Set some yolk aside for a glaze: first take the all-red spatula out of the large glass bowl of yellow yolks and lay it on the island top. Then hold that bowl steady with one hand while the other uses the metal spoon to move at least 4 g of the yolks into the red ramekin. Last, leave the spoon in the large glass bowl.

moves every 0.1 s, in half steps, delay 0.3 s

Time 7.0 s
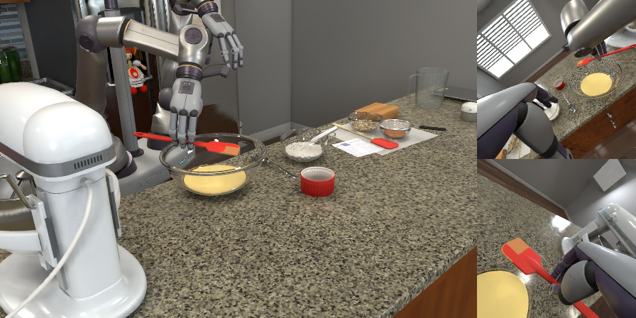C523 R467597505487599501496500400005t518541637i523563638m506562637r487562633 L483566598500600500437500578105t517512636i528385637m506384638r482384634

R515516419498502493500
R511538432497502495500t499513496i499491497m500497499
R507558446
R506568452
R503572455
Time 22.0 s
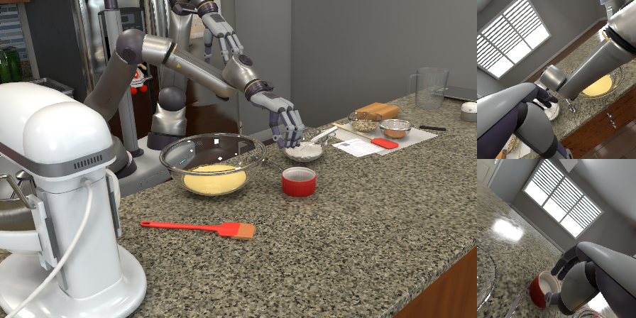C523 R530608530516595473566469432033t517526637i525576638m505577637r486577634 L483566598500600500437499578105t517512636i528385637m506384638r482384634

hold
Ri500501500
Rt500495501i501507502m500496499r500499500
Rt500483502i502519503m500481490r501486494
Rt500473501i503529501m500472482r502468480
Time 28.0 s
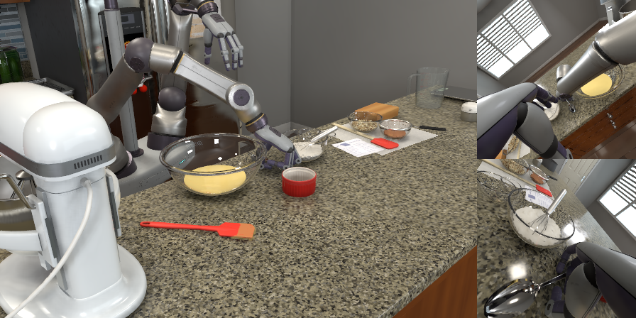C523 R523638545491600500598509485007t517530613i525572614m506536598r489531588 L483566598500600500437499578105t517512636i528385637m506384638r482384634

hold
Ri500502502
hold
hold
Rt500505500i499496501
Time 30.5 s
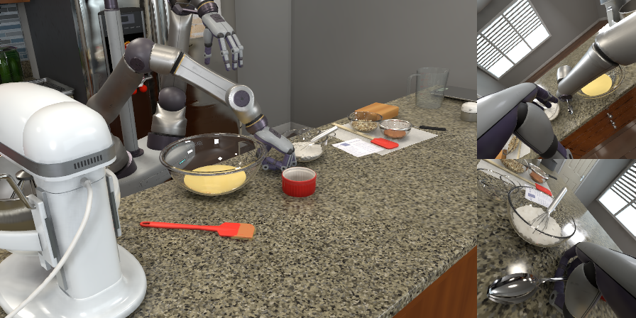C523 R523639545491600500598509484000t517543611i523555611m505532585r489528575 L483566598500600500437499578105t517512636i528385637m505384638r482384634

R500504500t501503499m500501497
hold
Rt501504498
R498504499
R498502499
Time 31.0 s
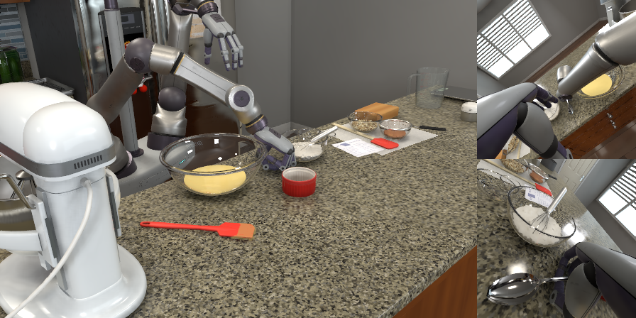C523 R523639545491600500598508484000t517543612i523554612m505531579r489528570 L483566598500600500437499578105t517512636i528385637m506384638r482384634

Ri500497499
hold
R500504500
hold
hold
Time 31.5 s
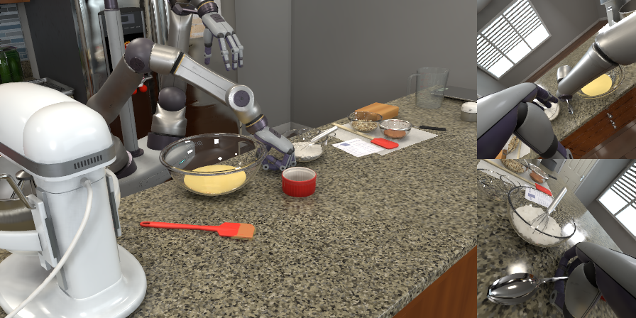C523 R523639545491600500598509484000t517543612i523554612m506532578r489528570 L483566598500600500437499578105t517512636i528385637m505384638r482384634

Rm500501504r500500504
hold
Rm500501504
Rm500501504r500501504
Rr500501504
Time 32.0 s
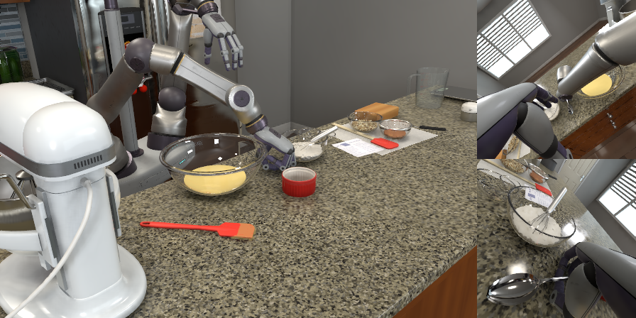C523 R523639545491600500598509484000t517543612i523554612m506532579r489528571 L483566598500600500437499578105t517512636i528385637m506384638r482384634

Rr500501504
Rm500500502r500501504
Rr500501504
Rr500501504
Rm500499501r500501504
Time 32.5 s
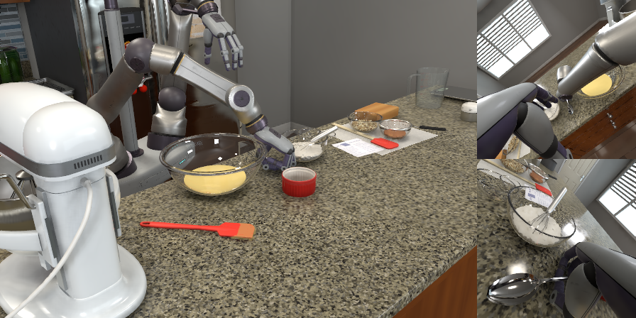C523 R523639545491600500598508484000t517543612i523554612m505534585r489528578 L483566598500600500437499578105t517512636i528385637m505384638r482384634

hold
Rm500499501r500500502
Rm500499501r500500502
Rm500500502
R500502500m500500503r500500502
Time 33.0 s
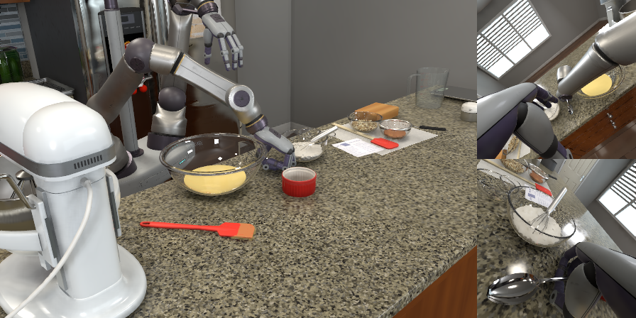C523 R523639545491600500598508484000t517543612i523554612m506533586r489530584 L483566598500600500437499578105t517512636i528385637m506384638r482384634

R498496499m500501503
R500488500m500501503
R501478498m500501503r500499501
R502474499
R502474499m500499502r500500502
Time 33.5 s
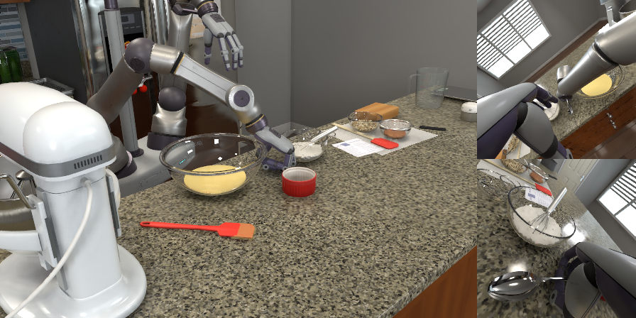C523 R523638545491600500598509484000t517543612i523554612m506532589r489530586 L483566598500600500437499578105t517512636i528385637m505384638r482384634

R502476499m500499500r500500502
R500484500m500498500r500500502
Rm500498500
Rr500500502
Rm500499501
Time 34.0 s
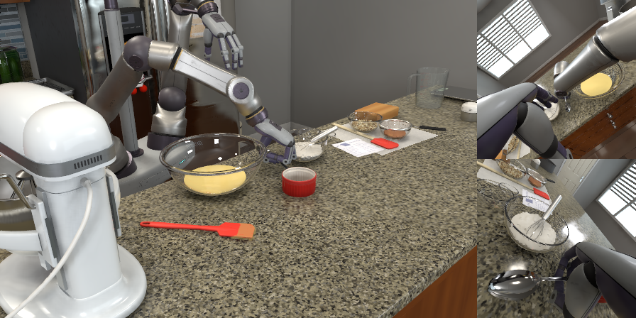C523 R523632544491600500598509484000t517543612i523554613m505532591r489529588 L483566598500600500437499578105t517512636i528385637m506384638r482384634

Rm500500502
R501498498m500501504r500500502 Lt500498501i500503501m500503500r500503500
R501484498m500502504 Lt500492501i499508501m500508500r501508500
R500468500m500502504 Lt500489501i499512501m500512500r501512500
R499454502m500502504r500500502 Lt500487500i499511500m500512500r501512500
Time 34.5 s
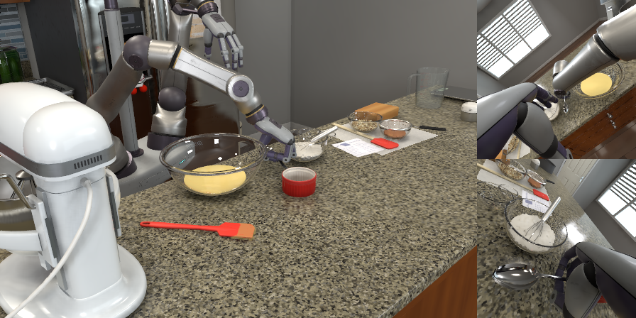C523 R523632544491600499598509484000t517543612i523554613m506531591r489529590 L483566598500600500437499578105t517512636i528385637m505384638r482384634

R500446500m500501503 Lt500489500i499510499m500512500r501512500
R500438500500502500500m500500502 Lt500489500i499510500m500512500r501512500
R500430500499504498500m500499501r500500501 Lt500487500i499511500m500512500r501512500
R498426499497508497500m500498500r500500501 Lt500487500i499512500m500512500r501512500
R491428495495510496500r500500501 Lt500489500i499511500m500512500r501512500
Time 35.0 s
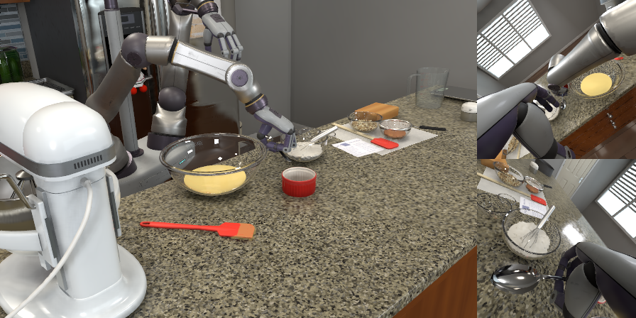C523 R523622544491600499598508484000t517543612i523554613m506532595r489529593 L483566598500600500437499578081t517497637i527400638m506399638r484399634

R469448477493514494500m500498500r500500501 L501500496496504501500t500491500i499511500m500512500r501512500
R446468455490520493500r500500501 L503502490490510499500t500491500i499511500m500507500r501507500
R436484448490522493500t500505498m500499501r500500501 L507504483484518499500t500492500i499506500m500505500r500505500
R432488447490522491500m500500502r500500501 L508506479479524502500t500497500i500505500m500504500r500503500
R431488445490522491500m500501503r500500501 L509506477475526501500t500501500m500501500
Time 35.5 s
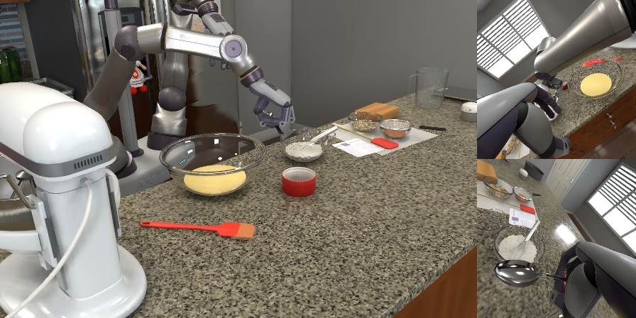C523 R521604542495600496597504475000t518543612i523554613m505531594r489529595 L483566597499600499438500579046t517480637i525417638m505418638r485418634

R431488445490522491500m500502504r500500501 L509504477473526500500t500496499i500505499m500502499
R431492445488522492500r500500501 L509506476475526501500t500498500i500500499m500501500r500501500
R433494445488522492500r500500501 L511506476475524501500i500499500
R433502445488524490500r500500501 L512506474475524501500
R432510447488524490500m500500502r500500501 L511508476475526501500
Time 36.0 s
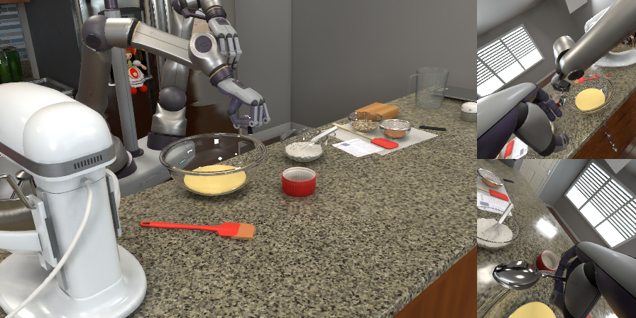C523 R503600527501599487590493456000t517543613i523554613m505531596r489529596 L485568591497598480456517588033t517474637i525426638m506423638r486423634

R434516448488524490500r500500501 L513518477475526499500
R439514451489524488500m500499501r500500501 L513528477475526499500
R451512461490520491500m500499500r500500501 L510540474477526502500
R467508472493514494500m500498500r500500501 L510550474475526501500
R484504485r500500501 L510556474475528501500
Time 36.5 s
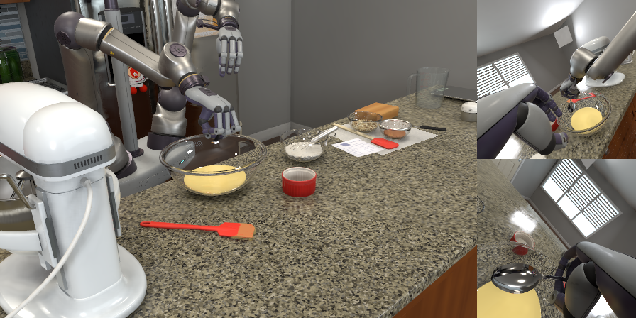C523 R486601513505597477578482441000t517543613i523554613m506532596r489529597 L487570584490592461476536590031t517473637i525424638m505425638r486424634

Rr500500501 L510554474475528501500
Rm500499501r500500501 L510554472474528503500
R500498500r500500501 L510556472474528503500
Rm500500502r500500501 L512558472475528501500
L509556469475526501500
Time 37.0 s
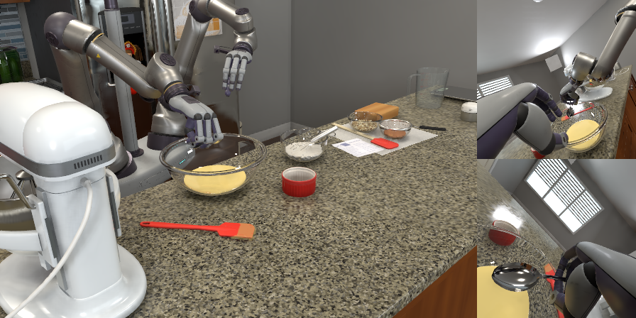C523 R476604505507595470569474433000t517543613i523554613m506531596r489529599 L490582575477579443499558581031t517473637i525424638m506425638r486424634

Rm500501503 L501562459479520502500
L494566448485516502500
L490554454
L490536464
Rm500500502 L493516481
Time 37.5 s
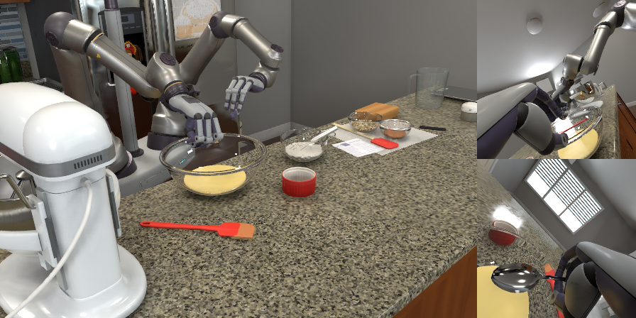C523 R476603505507595470569474433000t517543613i523554613m506531596r490529600 L492597566462565434516575564031t517473637i525424638m506425638r486424634

hold
Rm500499501
hold
hold
Rm500499501
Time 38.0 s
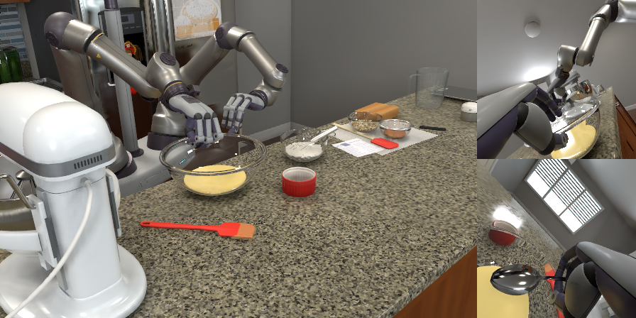C523 R476603505507595470569474433000t517543613i523554613m505532597r490529600 L490605558460562433518577561031t517473637i525424638m506425638r486424634

L500502500
L501512496
L500522492
L497526489
L495526488
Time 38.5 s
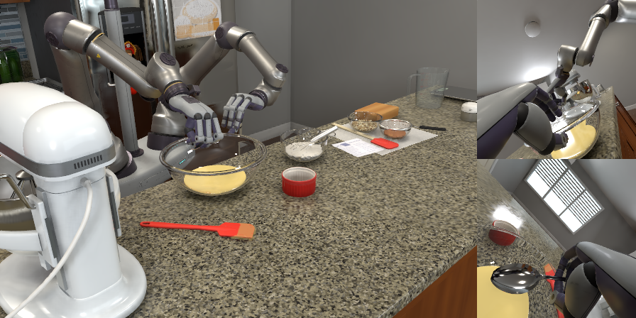C523 R476604505507595470569474433000t517543613i523554613m506531596r490529600 L490605558460563433518577561031t517473637i525424638m506425638r486424634

L497524489
L497520489
L498514493
hold
hold
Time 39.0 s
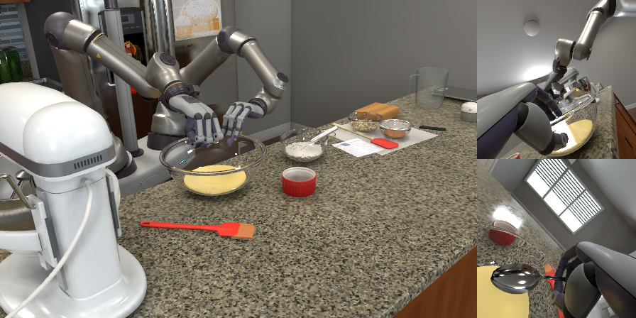C523 R476604505507595470569474433000t517543613i523554613m505531597r490529600 L490612556460563433518577561031t517473637i525424638m506425638r486424634

Lt500497500i500504500m500503500r500503500
Lt500495500i499506500m500505500r500505500
Lt500495500m500505500r500505500
Lt500495500i499506500m500505500r500505500
Lt500496500i499506500m500505500r500505500
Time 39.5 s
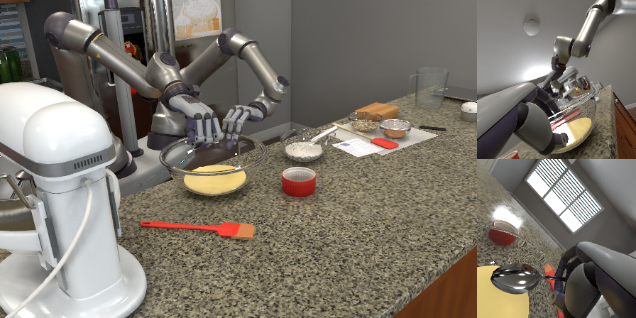C523 R476604505507595470569474433000t517543613i523554613m505531597r490529600 L489614555460563433518577561030t517472637i525425638m506425638r486425634

Lt500495500i500501500m500505500r500505500
Lt499495500m500505500r500505500
Lt499495500m500505500r500501500
Lt500495500m500505500
Lt500495500m500505500r500500499
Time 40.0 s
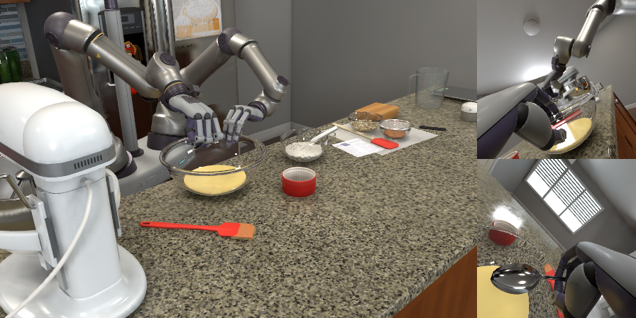C523 R476604505507595470569474433000t517543613i523554613m505531597r490529600 L489613555460562433518577561015t517465637i524432639m506433638r487432634

Lt500495500m500505500
Rm500500501 Lt500495500m500500499
Lt500497499i500505499m500502499
Lt501493497i499507498m500503498
Rm500499501 Lt501490496i499509498m500505498r500502499
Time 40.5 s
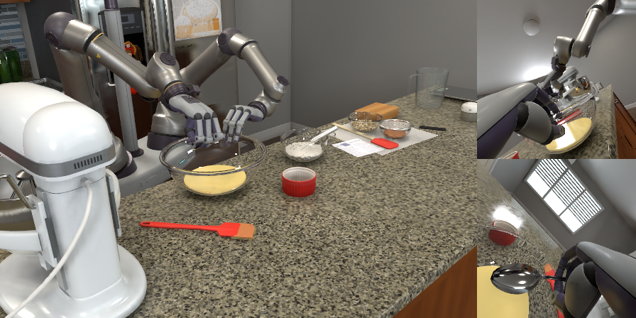C523 R476604505507595470569474433000t517543613i523554613m506531597r490529600 L489613555460563433518577561006t517458637i524431639m505440639r487432634

Li499507498
hold
hold
Rm500499500 Lr500501500
L500500500498500499500
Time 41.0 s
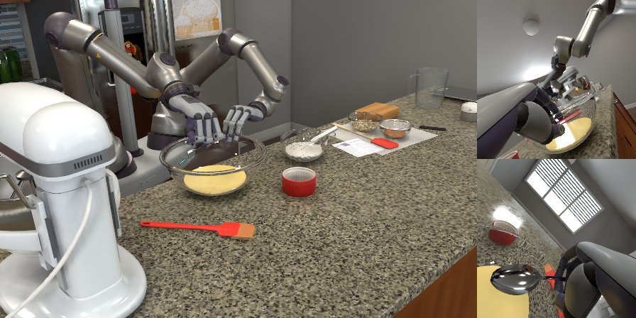C523 R476604505507595470569474433000t517543613i523554613m506531597r490529600 L489613555460563433518577562004t517457637i524432638m506440638r487433633

Rm500498500
hold
hold
Rm500499501
R499508502499502504500
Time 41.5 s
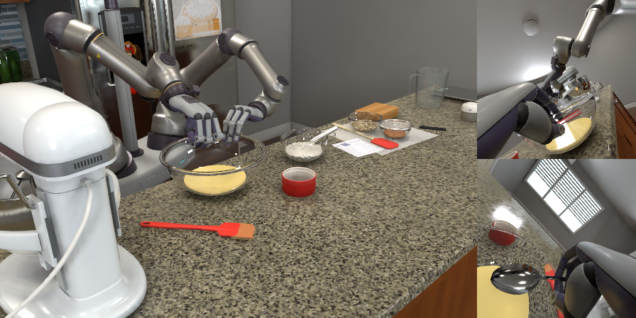C523 R476604505507595470569474433000t517543613i523554613m505531597r490529600 L489613555460563433518577561004t517457637i524433638m505440638r487433634

R496522507495502509500m500500502
R494538513493502517500
R491554518491504524500
R492560521490506526500m500500502
R494558519491506523500
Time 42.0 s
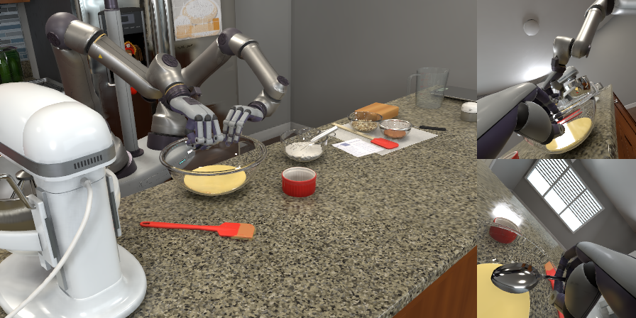C523 R476606506504595469569475432000t517542613i523554613m506531597r490529600 L489613555460563433518577561004t517457637i524433638m506440638r487433634

R497552516496502513500
R501548513503500505500m500500502
R502544509
R504542509504500499500
R502530507
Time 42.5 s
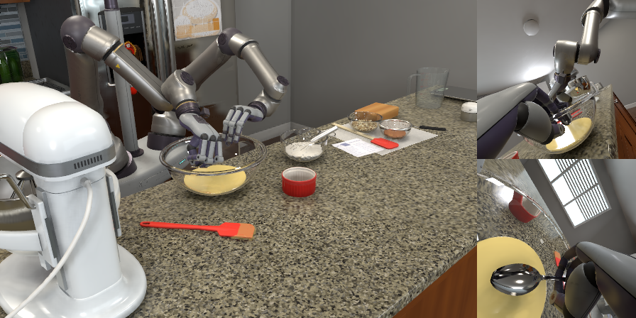C523 R473620511485591462571483431000t517543613i523553613m505531597r490529600 L489613555460563433518577561004t517457637i524433638m505440638r487433634

hold
R499486502509500498500m500499501
R499454502522502496500
R500434506533502493500
R502428509538500490500m500499501
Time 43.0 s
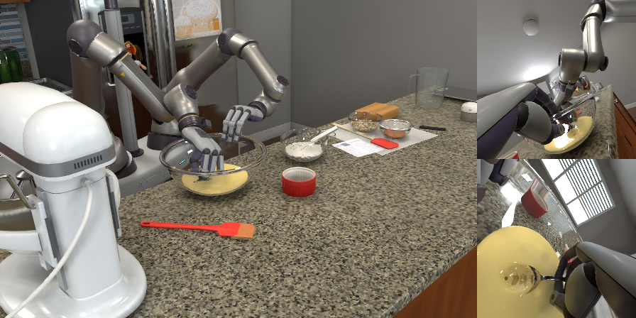C523 R474629513485592465571485431000t517543613i523553613m506531598r490529600 L489613555460563433518577561004t517457637i524433638m506440638r487433634

R501436504536498490500
R499452498533500493500
R497470495526500495500
hold
hold
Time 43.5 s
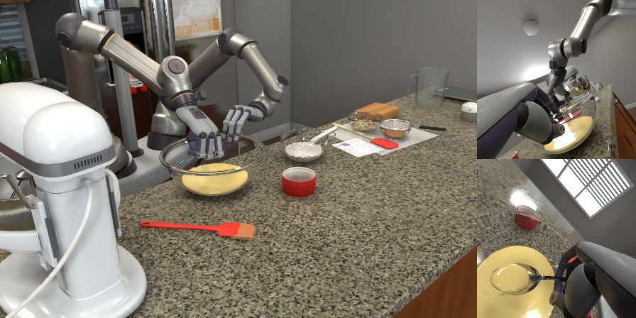C523 R474614515492599492570500429000t517542613i523553613m506531597r490529600 L489613555460563433518577561004t517457637i524433638m505440638r487433634

hold
R500500500
hold
hold
hold
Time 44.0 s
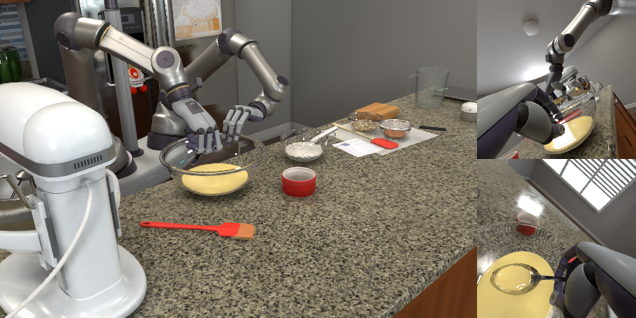C523 R474610514494600503570506429000t517542613i523553613m506531597r490529600 L489613555460563433518577561004t517457637i524433638m506440638r487433634

hold
Rm500500502
hold
hold
hold
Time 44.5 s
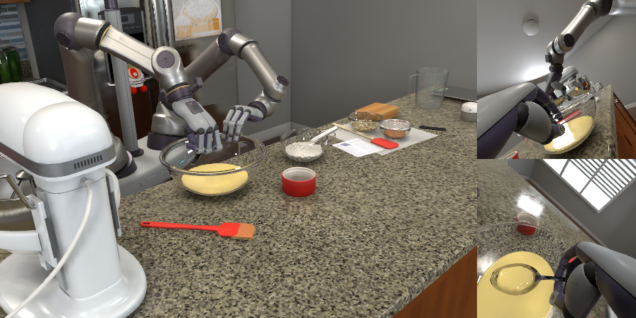C523 R474610514494600503570506429000t517542613i523553613m505531598r490529600 L489613555460563433518577561004t517457637i524433638m505440638r487433634

Rm500499501
hold
hold
hold
hold
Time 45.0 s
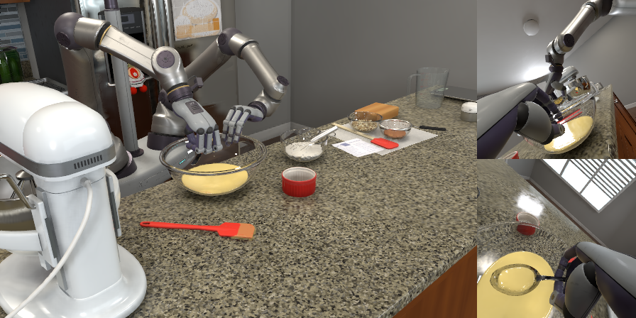C523 R474610514494600503570506429000t517542613i523553613m505531598r490529600 L489613555460563433518577561004t517457637i524433638m506440638r487433634

R502500499
R514500494
R529500487
R547500480500502500500
R561498476 Lt500491496m500504498
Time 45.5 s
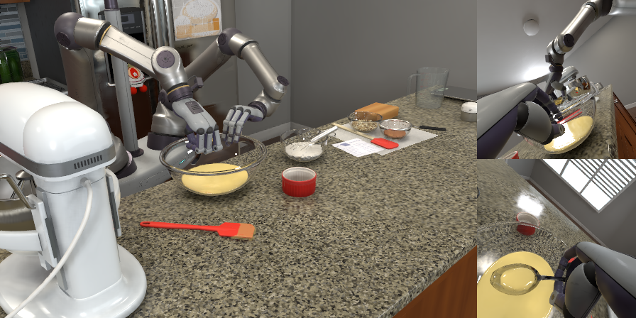C523 R474610514494600503570506429000t517542613i523553613m506531598r490529600 L489613555460563433518577561004t517457637i524433638m506440638r487433634

R568498472500502500500
R569498470
R571498469501502498500
R573498471
R573498471498502499500
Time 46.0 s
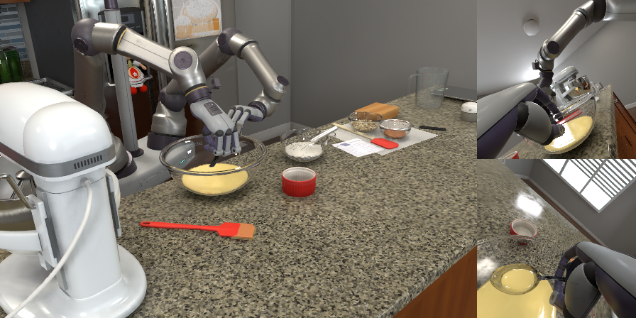C523 R486610509494600503569507428000t517542613i523553613m505531598r490529600 L489613554460563433518577561004t517457636i524433638m505440638r487433634

R571500470498504499500 L501500502
R570504468
R565512471498504499500
R556530472498506501500
R545546475496508501500
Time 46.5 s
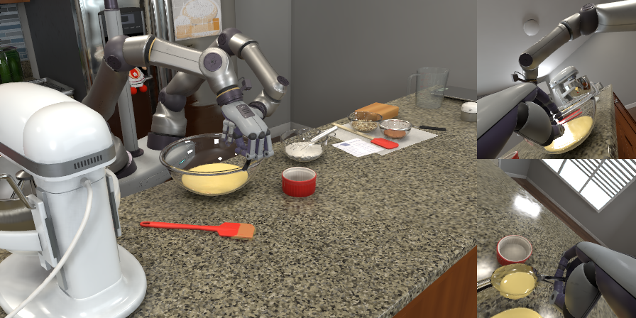C523 R507610500494600504567507426000t517542613i523553613m506531598r490529600 L489613554460563433518577561004t517457636i524433638m506441638r487433634

R540552476491508502500
R536544477487506502500
R528522481479502507500
R518494487471498508500
R516480494466498509500
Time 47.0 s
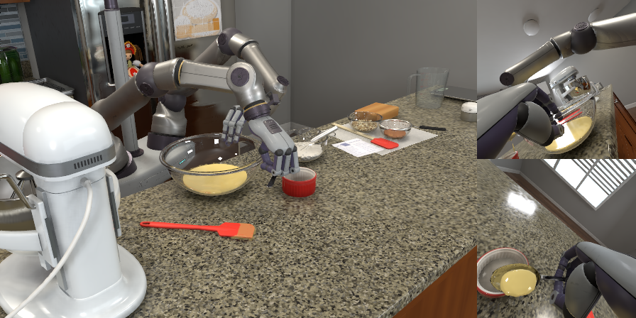C523 R521619493493600501563505423000t517542613i523553613m506531598r490529600 L489613554460563433518577561003t517457636i524433638m505441638r487433634

R516478496464498510500
R513478498464496510500
R511474499464494510500
R509470505466494509500
R506472508467492507500
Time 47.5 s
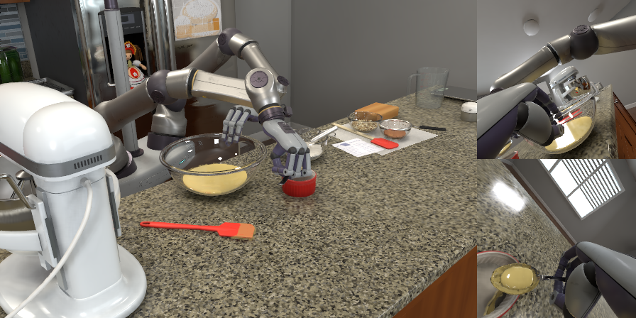C523 R526619489485596475564490423000t517542613i523553613m505531598r490529600 L489613554460563433518577561003t517457636i524433638m506441638r487433634

R502470509465492507500
R503472511467492505500
R504478509476494505500
R502486507482496503500
R503494505
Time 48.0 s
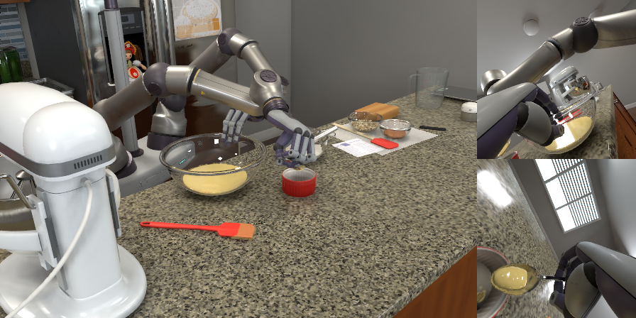C523 R528611489480581445570472434000t517542613i523553613m505531598r490529600 L489613554460563433518577561003t517457636i524433638m505441638r487433634

hold
Rm500500502
hold
hold
hold
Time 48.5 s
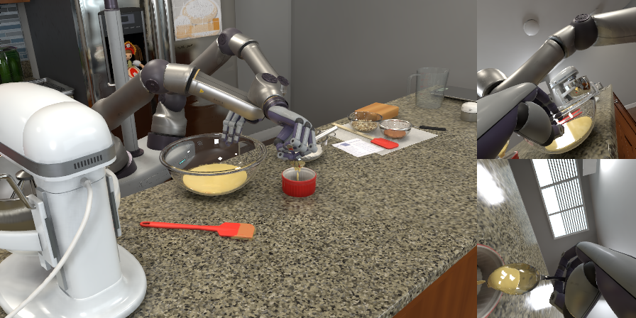C523 R529607490481572433573465441000t517542613i523553613m505531598r490529600 L489613554460563433518577561003t517457636i524433638m505441638r487433634

Rm500499501
hold
hold
hold
hold
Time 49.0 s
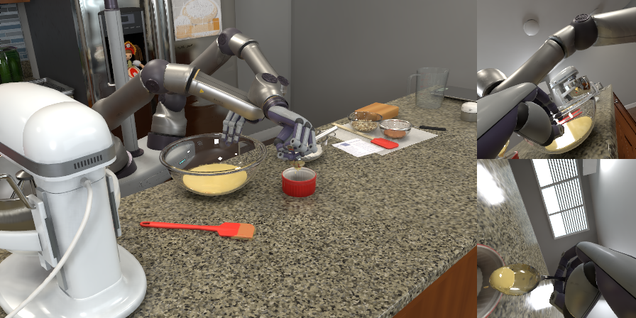C523 R529607490481572433573465441000t517542613i523553613m505531598r490529600 L489613554460563433518577561003t517457636i524433638m505441638r487433634

hold
hold
hold
hold
hold
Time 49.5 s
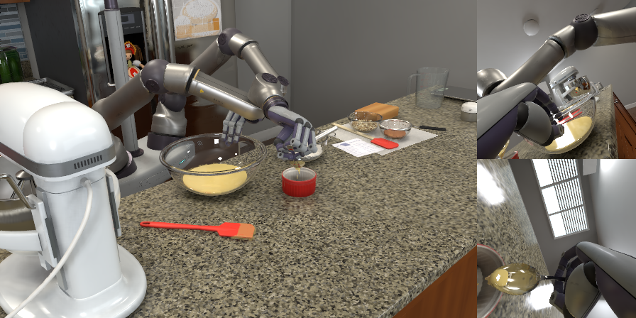C523 R529607490481572433573465441000t517542613i523553613m505531598r490529600 L489613554460563433518577561003t517457636i524433638m505441638r487433634

Rm500499500
Lt500492498m500504498
hold
hold
hold
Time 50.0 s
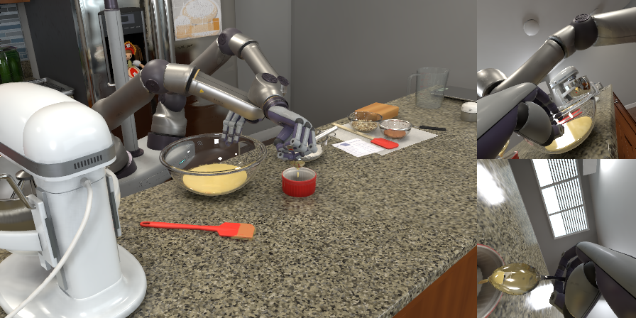C523 R529607490481572433573465441000t517542613i523553613m505531598r490529600 L489613554460563433518577561003t517457636i524433638m506441638r487433634

hold
hold
Rm500498500
hold
hold
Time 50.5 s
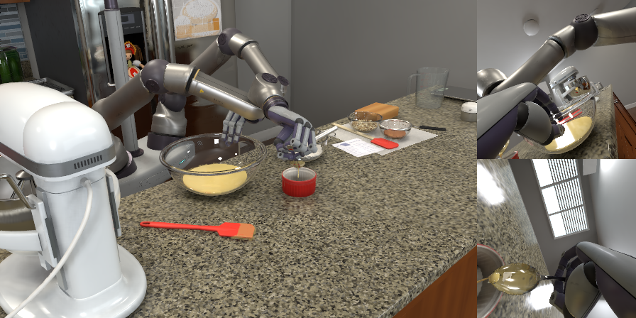C523 R529607490481572433573465441000t517542613i523553613m505531598r490529600 L489613555460563433518577561004t517457636i524433638m506441638r487433634

Rm500499501
hold
Rm500500502
hold
hold
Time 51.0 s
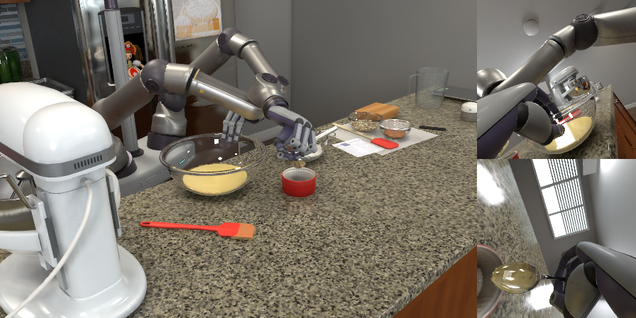C523 R529607490481572433573465441000t517542613i523553613m506531598r490529600 L489613555460563433518577561004t517457637i524433638m506441638r487433634

Rm500500502
hold
hold
R499504496506502500500
R498512493513504498500
